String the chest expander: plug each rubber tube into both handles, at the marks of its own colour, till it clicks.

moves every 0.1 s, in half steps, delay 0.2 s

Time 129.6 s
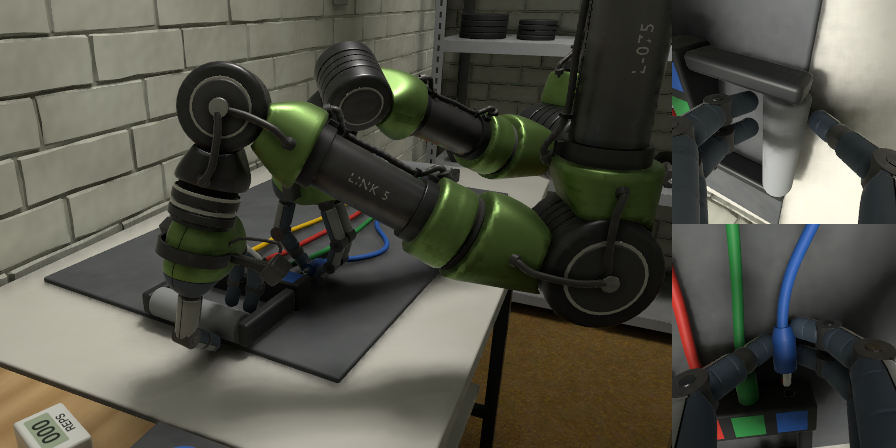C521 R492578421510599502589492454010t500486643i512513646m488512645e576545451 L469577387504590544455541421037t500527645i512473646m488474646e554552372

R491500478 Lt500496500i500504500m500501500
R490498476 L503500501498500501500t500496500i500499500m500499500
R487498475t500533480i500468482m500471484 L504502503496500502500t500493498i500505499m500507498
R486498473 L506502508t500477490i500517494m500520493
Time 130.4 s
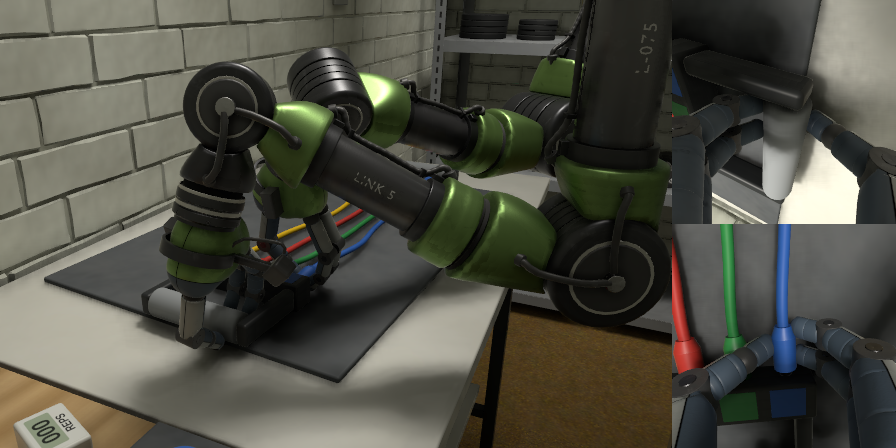C521 R489578415516598513589492455010t500486643i512513646m488512645e568540444 L469578387503591542454539420027t500524645i512480645m488480645e555552371

Li500524489m500525488
hold
Lt500460478i500526487m500528487
hold
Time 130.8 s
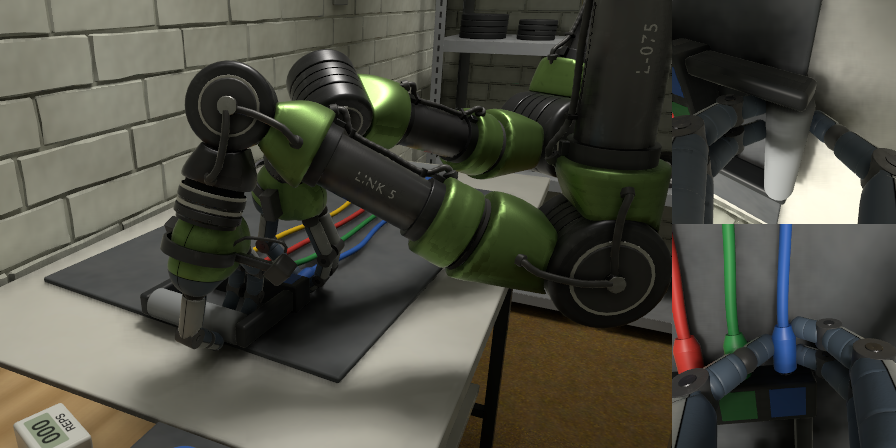C521 R488578414515598514589493455010t500486643i512513646m488512645e568540443 L469578387503591542455538420026t500525644i512481645m488481645e556552371

Rt500532480i500470484m500473486
Rt500517492i500485493m500486494
Rt500499500i500500501m500500501
Rt500498500i500501500m500502500
Rt500497500i500502500m500503500
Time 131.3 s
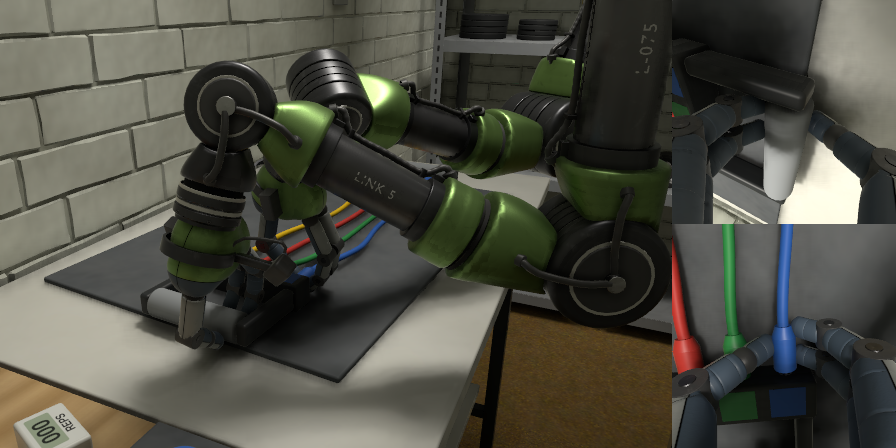C521 R489578415515598513589492455011t500485643i512514647m488513646e568540443 L469578387503591542455539420026t500525644i512481645m488481645e556552371

Rt500497500i500503499m500503499 Lt500461480i500528487m500529486
hold
hold
Rt500498500
R501500502495502503500t500498500
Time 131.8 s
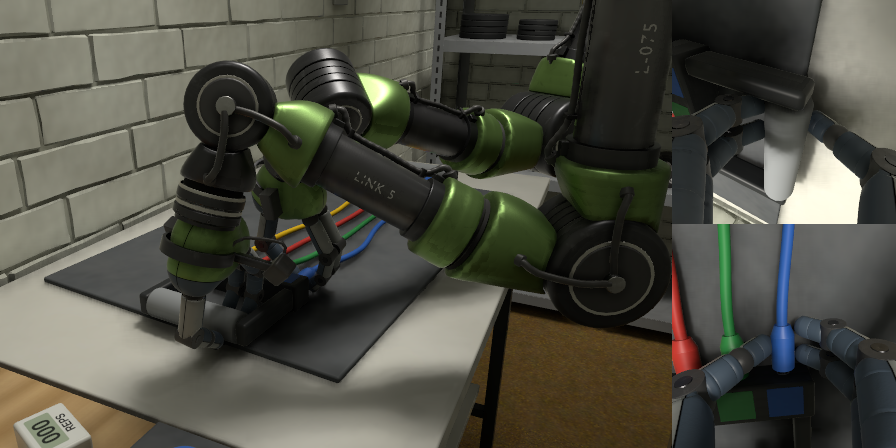C521 R489578415516598513589492455017t500483643i512517646m488516645e568540443 L469578387503591542455539420026t500524644i512481645m488481645e556552371

R504498503486504507500
R505498504478506509500t500497500
R505498504474508511500
R503498505478508509500t500497501
hold
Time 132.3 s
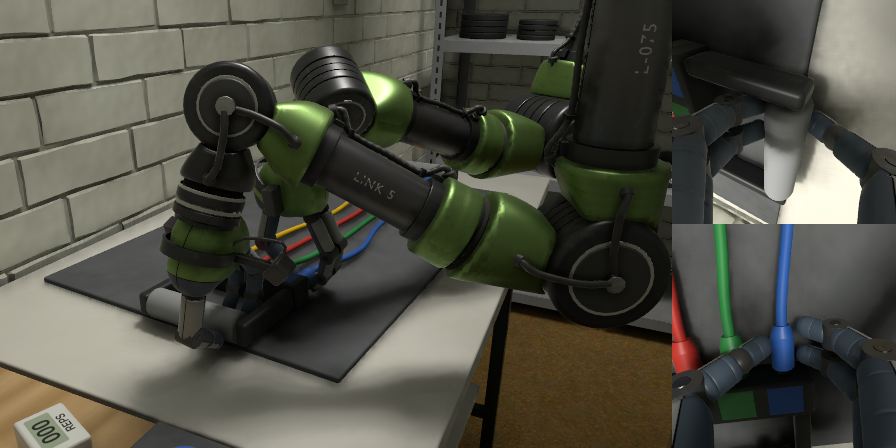C521 R489578415513599507588492454018t500482643i512518646m488516645e569541445 L469578387503591542455539420026t500524644i512481645m488481645e556552371

hold
R503500501
hold
Rt500498501
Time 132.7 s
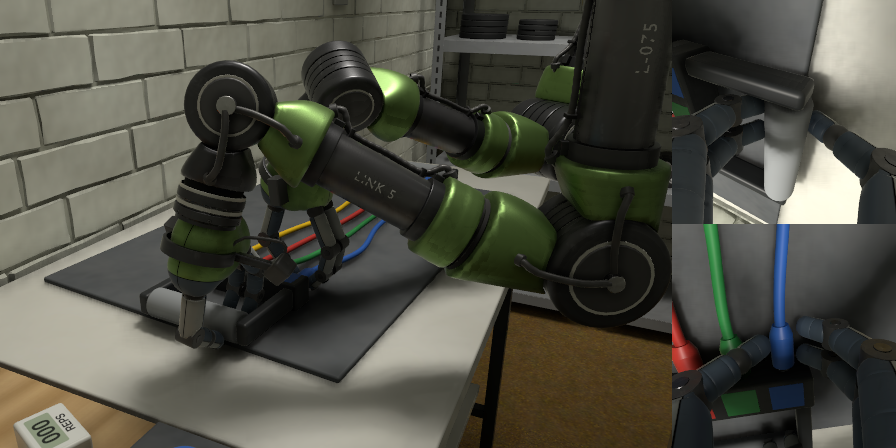C521 R489577415509600498587491452019t500481643i512518646m488516645e572543448 L469578387503591542455539420026t500524644i512481645m488481645e556552371

hold
R500502504498498501500
R498502505498496501500
hold
R500502504
hold
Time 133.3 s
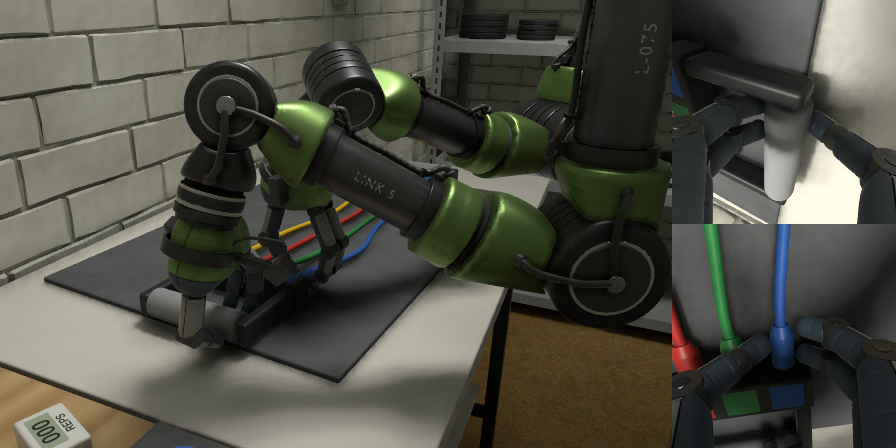C521 R489577415508600497588491452018t500482643i512518646m488516645e572543448 L469578387503591542455539420026t500524644i512481645m488481645e556552371

hold
Li500529486m500530486
hold
hold
Rt500496501
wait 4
Rt500493503i500499500m500502501
Rt500498503i500495500m500498501
Rt500499502
Rt500501502i500495500m500497501 Lt500462481
Rt500497501i500499500m500496500
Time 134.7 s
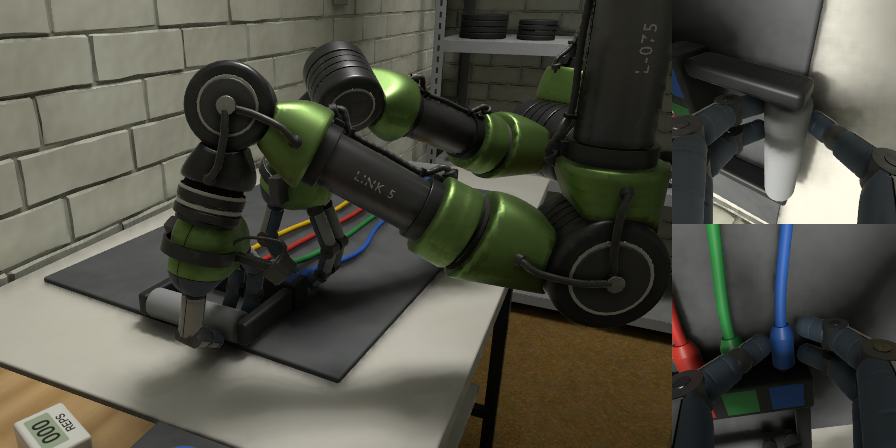C521 R488577415508600497588492453018t500482644i512517646m488517646e572543449 L469577387503591542455539419026t500524644i512481645m488481645e556552371

Rm500496500
Rm500498500
Rt500510496i500490496m500492497
Rt500525488i500479490m500481491
Rt500536477i500469483m500471483
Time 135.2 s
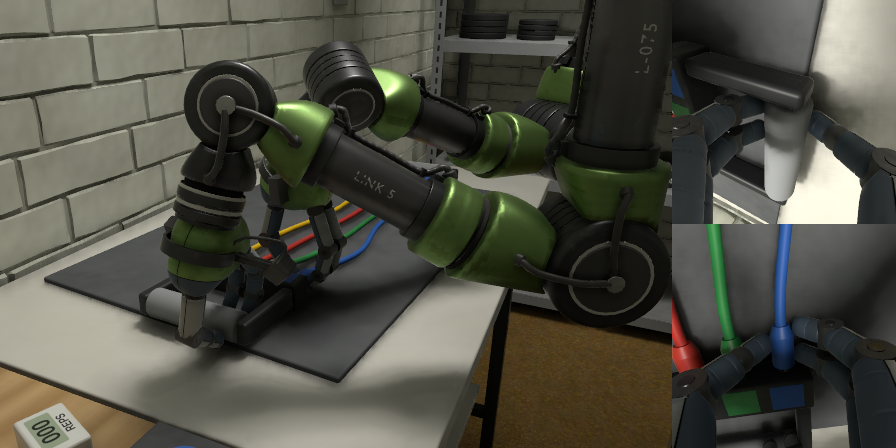C521 R488577415508600497588492453015t500482645i512515647m488514647e572543449 L469577387503591542455539419026t500524644i512481645m488481645e556552371

Rt500535477i500469483m500470483
Ri500468483
Rt500533480
Rm500469483
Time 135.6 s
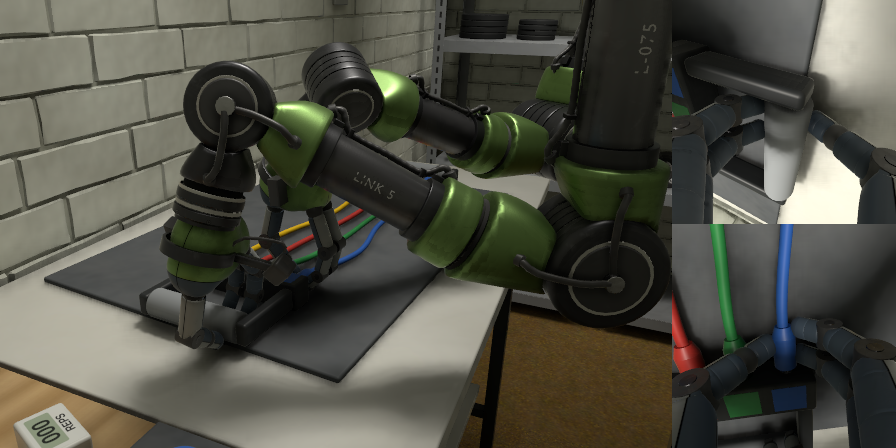C521 R488578415508600497588491453010t500487643i512513646m488513646e572543449 L469578387503591542455539420026t500524644i512481645m488481645e556552371

Rt500532479
hold
hold
R499498498498500501500
R500496496
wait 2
R495496491 L506500506
R492494484 L510498515
R488496477500496500500 L514498522
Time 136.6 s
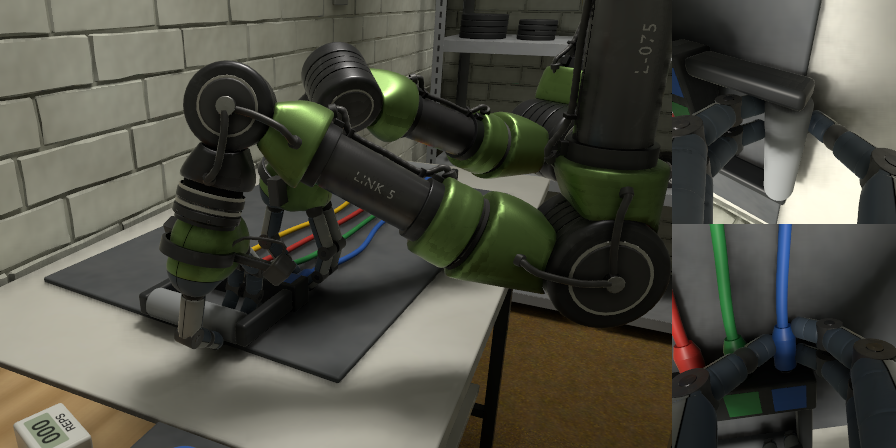C521 R488578415509600497588491453010t500487643i512513646m488513646e572543449 L469578387503591542455539420026t500525644i512481645m488481645e556552371

R485498472498492501500 L519500526
R486498469498498501500 L519500528t500458477i500524489m500525488
R490496472496508502500 L518502526
R490496472495508503500 L518502525
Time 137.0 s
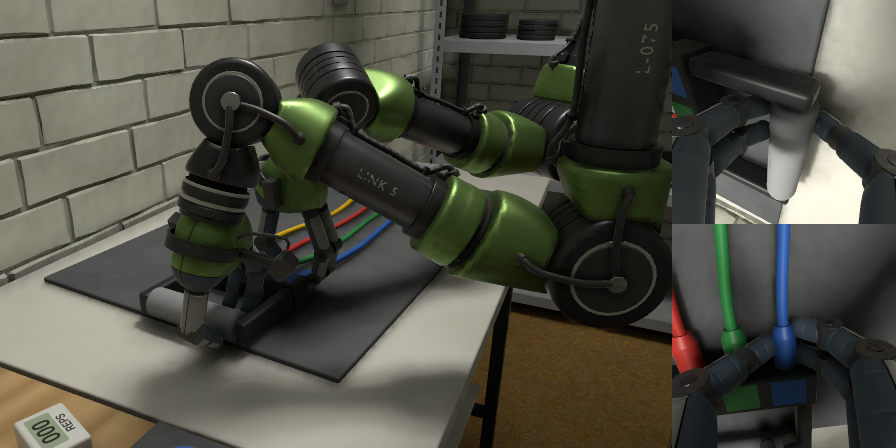C521 R487578414510600498589491455010t500487642i512514646m488513646e571542447 L469577388501591541455537419026t500529645i512485644m488486644e556552371

R488496473496498505500
hold
R489496474496496505500
R494496485 L514504513
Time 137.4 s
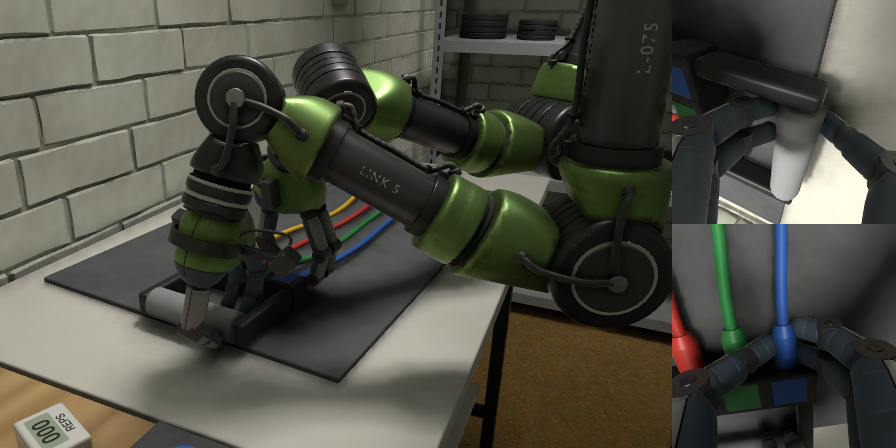C521 R487578413510599499588491453009t500487642i512514646m488513646e570542447 L469577389501592540455536418027t500533645i512489643m488489643e557552371

R501496497 L508504502
R506496506495500503500 L505504497
R510496515 L503502494
R510496515 L503500496
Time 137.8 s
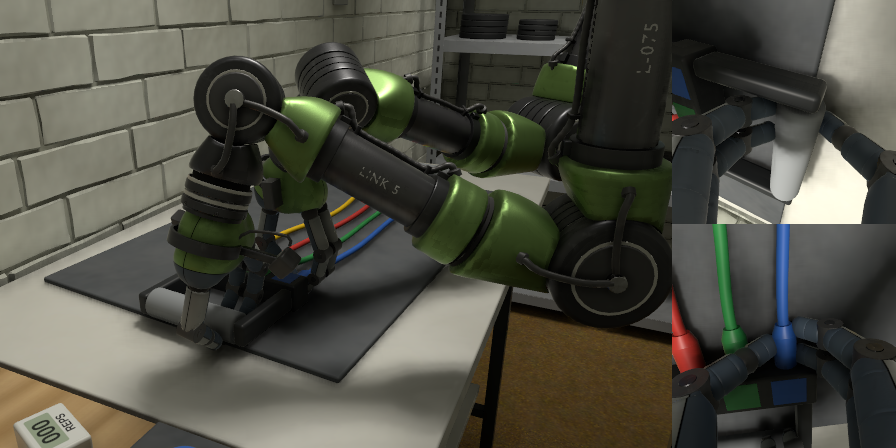C521 R487578414509600498588491453009t500487642i512514646m488513646e570542447 L469577388501592540454536419026t500531644i512488644m488488643e557552371

Lt500458479i500525487m500526487
Lt500461480i500528486m500529486
hold
hold
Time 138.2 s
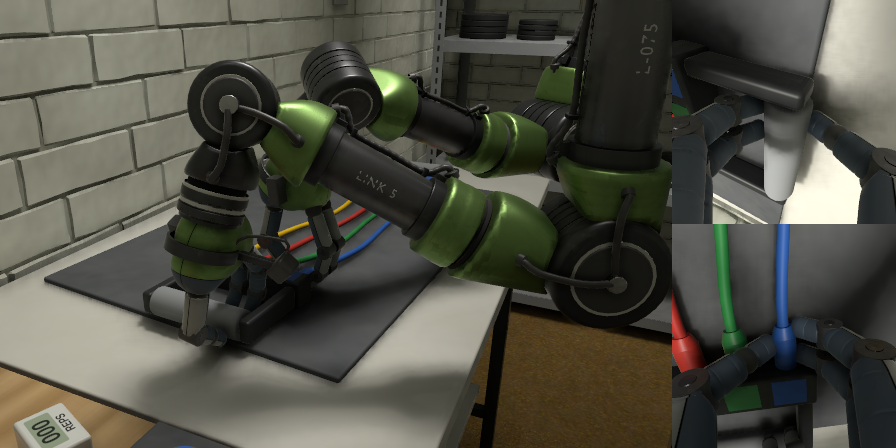C521 R488578415509600496588491454009t500487642i512514646m488513646e572543449 L470578388503591542455539420026t500524644i512480645m488481645e556552371

Rt500523488i500478490m500479490 L501498497t500474489i500520492m500521492
R505492504t500506498i500494498m500495498 L500494496t500494499i500505499m500505499
R506480506t500499500i500501500m500501500 L501482493t500501500i500499500m500499500
R509462509t500498500i500502500m500502500 L499466489t500502500i500498500m500498500
R519436519501500502500t500497500i500503500m500503500 L499448485497500504500t500503500i500498500m500498500
R529414530t500494500i500507499m500506499 L500434482498502508500t500505500i500495500m500494500
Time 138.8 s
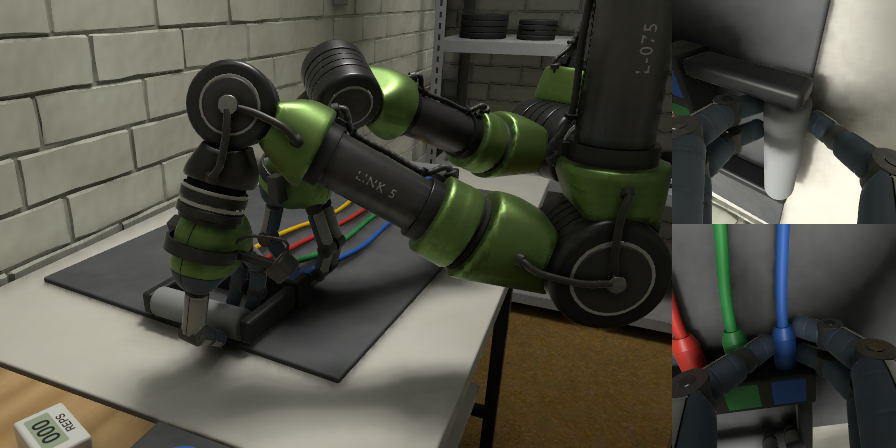C521 R488576416509600496588491454013t500485643i512515647m488515647e572543449 L470576387503591542455539420030t500526644i512478646m488478646e555552371

R545406542500500504500t500484502i500515500m500515500 L499410478497502515500t500513501i500486501m500486501
R558410553500498504500t500487502 L492388472494504523500t500511501i500486501m500486501
R569418561500498504500t500490502 L478374467492504527500
R574426567500498504500 L463380465493504529500
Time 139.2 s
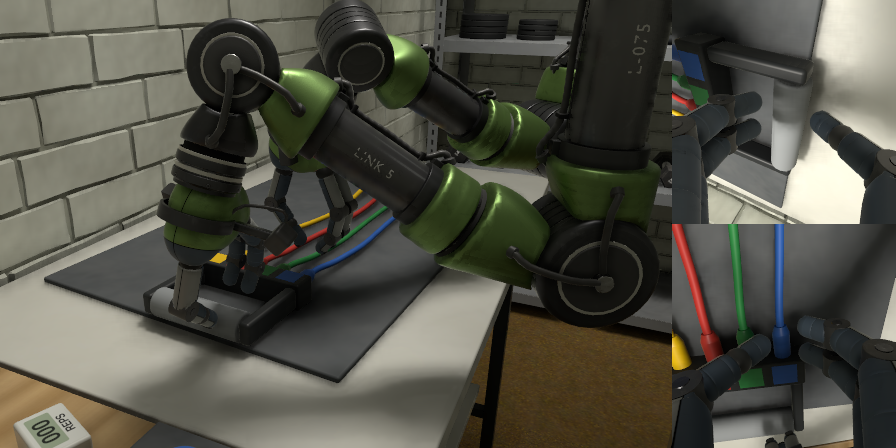C521 R492565419507600497588492454025t500479643i512521646m488521646e573544450 L469568385500591541453536420041t500531644i512473646m488473646e553552372

R579436572500498504500t500498501i500502500 L456418464494504523500m500497500
R579446572500498504500t500498500 L459462465497502520500
R571464562 L473492476498502513500i500499500
R557480549501498502500t500499500 L488502486
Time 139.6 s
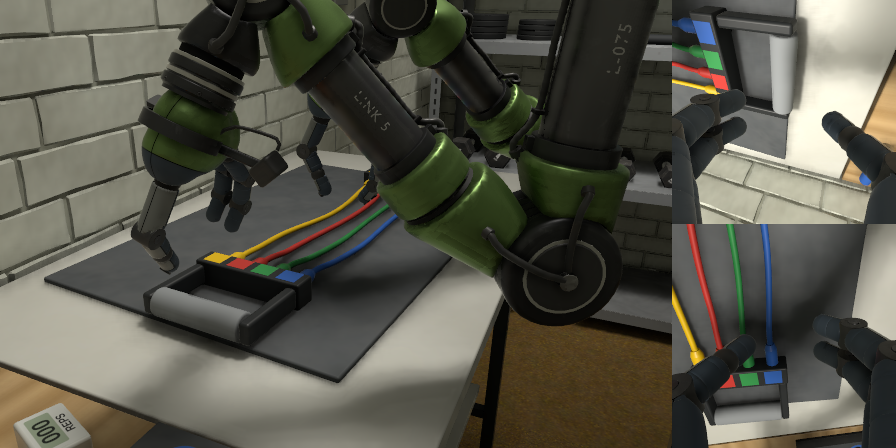C521 R503553430504600496589495455044t500469645i512530647m488530647e579547454 L464549379487592538447526419058t500538645i512463647m488463646e544552372

R537492532
hold
hold
hold
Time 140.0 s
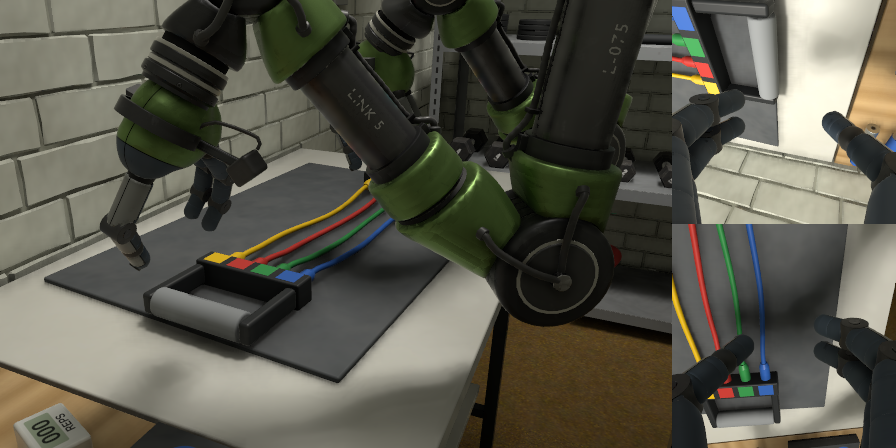C521 R512548438502600496589496455046t500468645i512531647m488531647e586549458 L460548376482591537445522420059t500539645i512462647m488462646e543552371

hold
hold
hold
hold
